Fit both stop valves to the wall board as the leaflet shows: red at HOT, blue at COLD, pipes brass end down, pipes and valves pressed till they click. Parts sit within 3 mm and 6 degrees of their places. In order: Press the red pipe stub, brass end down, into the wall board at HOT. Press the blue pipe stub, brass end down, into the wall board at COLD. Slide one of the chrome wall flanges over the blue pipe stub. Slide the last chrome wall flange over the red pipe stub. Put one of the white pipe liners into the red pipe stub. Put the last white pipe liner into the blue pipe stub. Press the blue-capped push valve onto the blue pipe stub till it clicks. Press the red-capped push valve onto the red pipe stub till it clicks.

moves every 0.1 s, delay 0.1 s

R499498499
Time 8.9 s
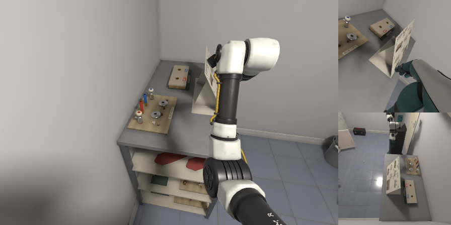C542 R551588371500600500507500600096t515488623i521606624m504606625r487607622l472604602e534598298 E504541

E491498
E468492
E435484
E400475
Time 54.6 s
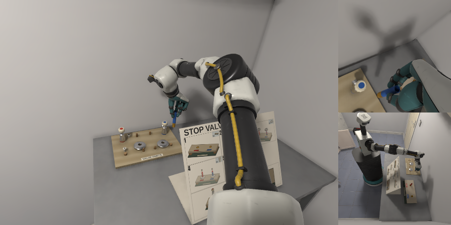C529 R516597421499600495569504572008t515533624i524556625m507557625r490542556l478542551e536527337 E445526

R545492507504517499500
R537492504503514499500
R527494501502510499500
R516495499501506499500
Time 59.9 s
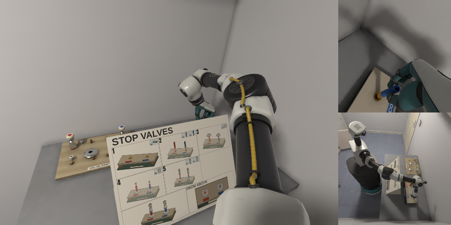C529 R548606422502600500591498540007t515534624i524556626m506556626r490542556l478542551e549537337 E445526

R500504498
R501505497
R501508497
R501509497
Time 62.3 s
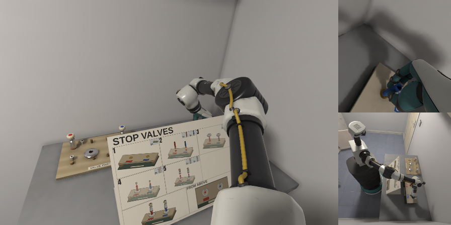C529 R547615422504600501591496541003t515537622i525555625m504556625r490542556l478542551e546540340 E445526

hold
hold
R501499497t501512496i498493497m501493497
R501498497t500499500i500499500m500499500
Rt500498500i500502500m500502500
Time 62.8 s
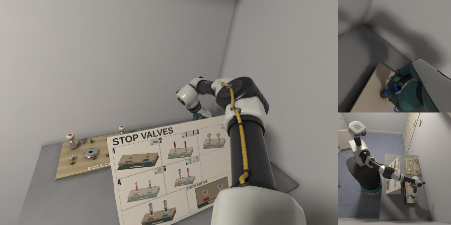C529 R547614422503600501591497541004t515537623i525555625m504556625r490542556l478542551e547539339 E445526

R501497497t500497500i500504500m499504500
R501489497t500492501i501513500m500510500r500499502l500499501
R501480497t500489501i501513499m501511500r501497503l501498505
R500472497t500493501i499508500m502507500r500499506l500499503
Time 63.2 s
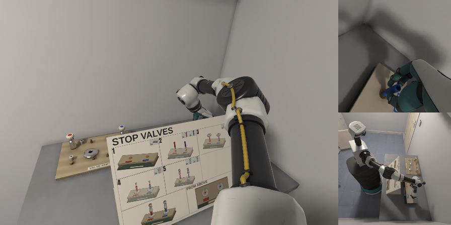C529 R547613421504600500591497540015t515532623i525562626m503562625r490542556l478542551e547539338 E445526

R500471497t500498501i498501500m502502500r500499504l501498503
R500479497l501498503
Rt500501500r500500502
R501497497i500499500r500500502l500500502
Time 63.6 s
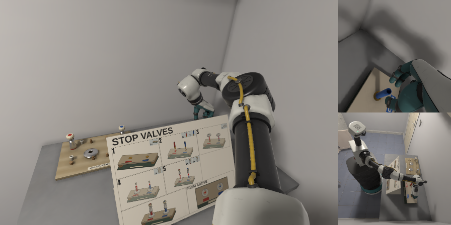C529 R547604421503600500591497540028t515525625i524569625m506568625r490540562l479539556e549536337 E445526

R501498498r500500502l500500502
Rr500500502
R494496495500497499500t500488500i500512500m501512500r500500502l500500501
R482493489500493498500t500480500i500520500m501520500
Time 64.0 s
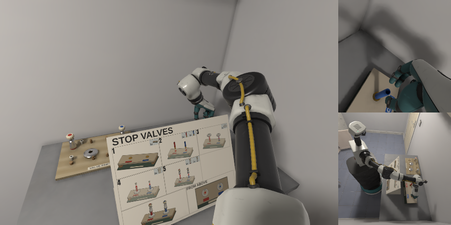C529 R547604421503600500591497540027t515526624i524568625m506568625r490540565l479538559e549536337 E445526

R469490483499488498500
R460489479499484498500
R459490479499481499500
R461493481499480501500
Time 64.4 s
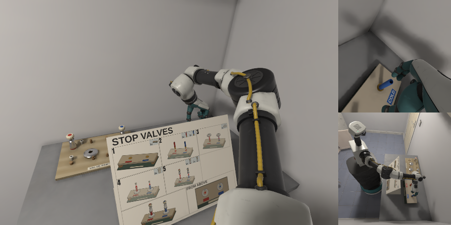C529 R537601417506600500585495553065t515507624i524587625m507587625r490540566l478539559e551532335 E445526

R465497485497479503500
R468500487496480504500
R469503489497480504500
R470504491498480503500
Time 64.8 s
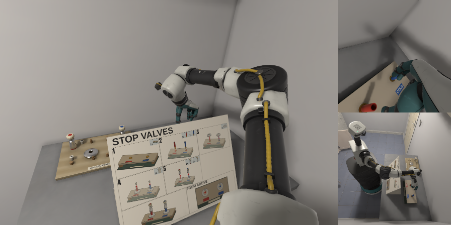C529 R523600411504600498567498574067t515506624i524588625m507588625r490540566l478539559e554530333 E445526

R471507494500479502500
R472509497501479501500
R471511498502479500500
R470512497501479500500
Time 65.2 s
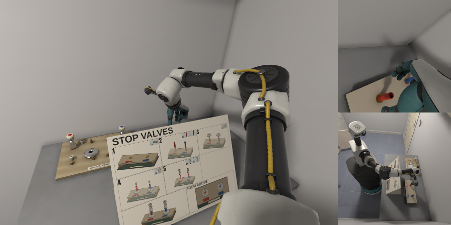C529 R512603409502600498545501589067t515506624i524588625m507588625r490540566l478539559e554530333 E445526

R467511494501479500500
R464511491500480501500
R461510487500480502500
R459509484499480502500
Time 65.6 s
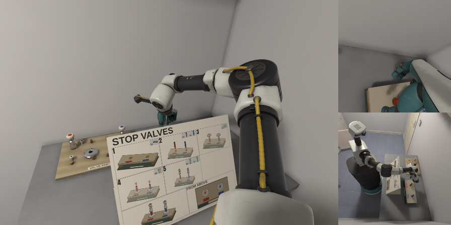C529 R499609407503600499519500598067t515506624i524588625m507588625r490540566l478539559e548528334 E445526

R457509482498479502500
R457508481498479502500
R456509480499479502500
R456509479499479501500
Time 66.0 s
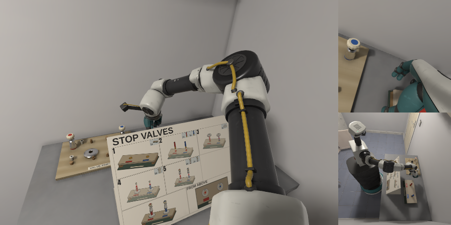C529 R483613402502600498491502600067t515506624i524588625m507588625r490540566l478539559e539524335 E445526

R455510479499480501500
R454510480500480501500
R455510483501480502500
R456509486501481502500
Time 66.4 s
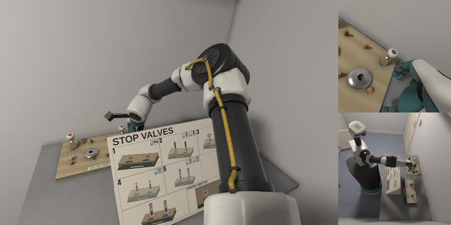C529 R465618394502600497464503593067t515506624i524588625m507588625r490540566l478539559e527522335 E445526

R464509491502484502500
R476508495502490502500
R489507497501495502500
R496502498
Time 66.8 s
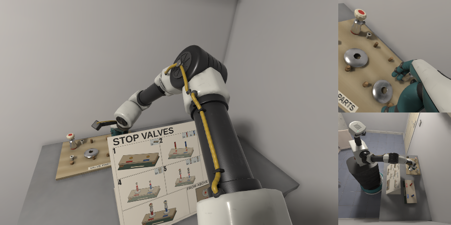C529 R451622391501600499445501584067t515506624i524588625m507588625r490540566l478539559e516524336 E445526

hold
hold
hold
R500508498
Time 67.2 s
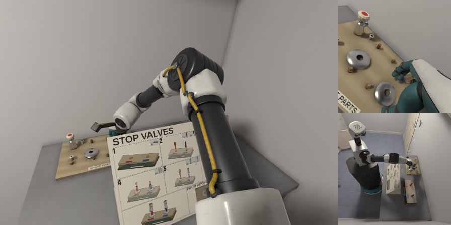C529 R450623391500600499444500583067t515506624i524588625m507588625r490540566l478539559e515524336 E445526

R500518498
R501521498
R500514499501500500500
R501506498
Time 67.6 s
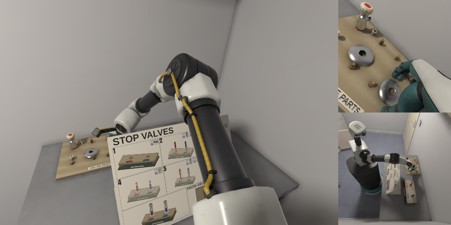C529 R450629391500600499444500583067t515506624i524588625m507588625r490540566l478539559e513527337 E445526

hold
R501501497
hold
hold
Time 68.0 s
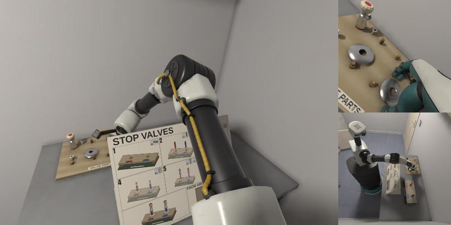C529 R450630391500600500444499583066t515506624i524588625m507587625r490540566l478539559e512528337 E445526

Rt500506500i500495500m500495500
hold
Ri500495500
Rt500506500i500495500m500495500
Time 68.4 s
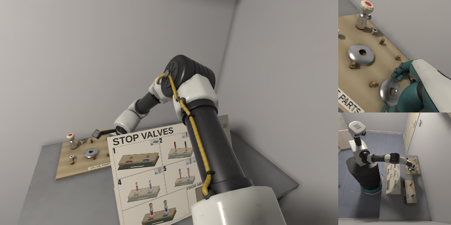C529 R450630391500600500444500583061t515508624i524583625m507584625r490540566l478539559e512528337 E445526

Ri500495500
Rt500506500i500495500m500495500
Ri500495500m500496500
Rt500501500i499500500m500496500
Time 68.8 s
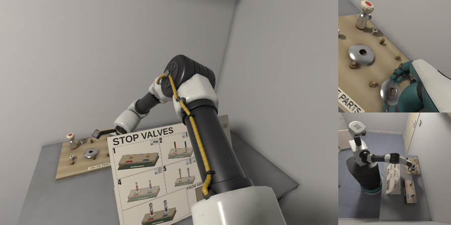C529 R450630391500600500444500583055t515509624i524578625m507580625r490540566l478539559e512528337 E445526

Ri500501500m500496501
Rt500502500i500499500m500501500
Rt501507500i500497500m500499500r500500499
Rt501510500i500495500m500498500r500500497l501501498
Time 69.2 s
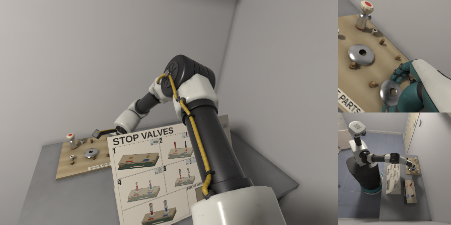C529 R450630391499600500444499583055t515508624i524578625m507578625r490540566l478539559e512528337 E445526

Rl501501497
Rt500509500m500497500r500500497
Rm499496499r500500497l500500498
Rr500500497l500500498
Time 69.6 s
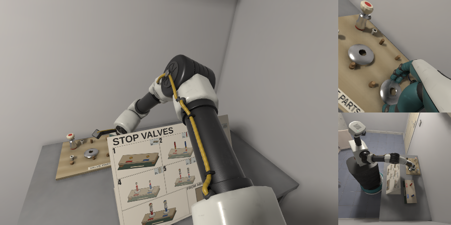C529 R450630391499600500444499583053t515510624i524578626m507578625r490540562l479540556e512528337 E445526

hold
R501500497r500501498l501501498
R501493497
R503484498
R510473501499504500500i499495499r500501498l500501499
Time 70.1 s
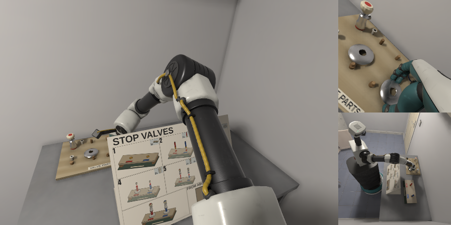C529 R450630391500600500444500583052t515510624i524578626m506578625r490541559l479540554e512528337 E445526

R519467503499509500500
R531470507498515500500
R538477511499519501500
R542482514499521501500
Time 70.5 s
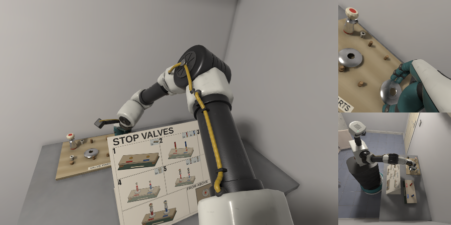C529 R456619393499600499453501588052t514510624i524577625m506578625r490541558l479541553e520523336 E445526

R543482515501522500500
R543481515501522499500
R543481514501522498500
R542482513501521498500
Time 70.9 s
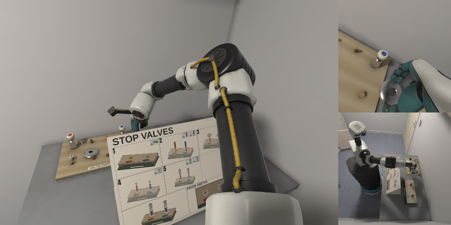C529 R472613399498600499479500598052t514510624i524577625m506578625r490541558l479541552e533522335 E445526

R542482512501522498500
R541482511501522499500
R540482511501522499500
R539484511501521499500
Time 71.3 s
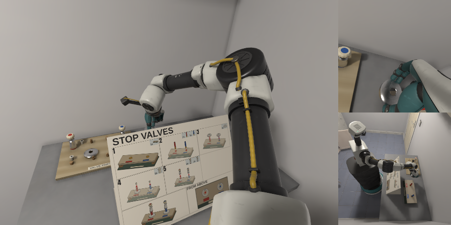C529 R488607404499600501508499600052t514510624i524577625m506578625r490541558l479541552e543523334 E445526

R540485512501522499500
R540486512500522499500
R539487511500522500500
R539489511500521499500
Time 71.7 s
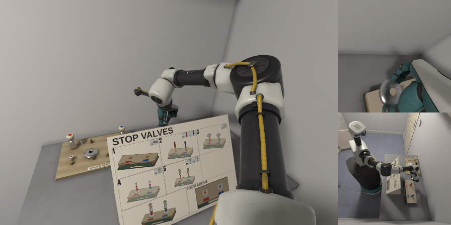C529 R503602409499600502536498593052t514510624i524577625m506578625r490541558l479541552e549526333 E445526

R540491511501521499500
R541492511501521498500
R541494511500521498500
R540496511499521498500
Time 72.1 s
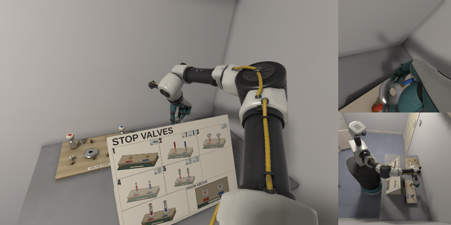C529 R518599414500600503560498580052t514510624i524577625m506578625r490541558l479541552e553529333 E445526

R539500510499522498500
R538503508499522499500t499509500m501497500r499501500
R537505507499521500500
R537507506500521501500
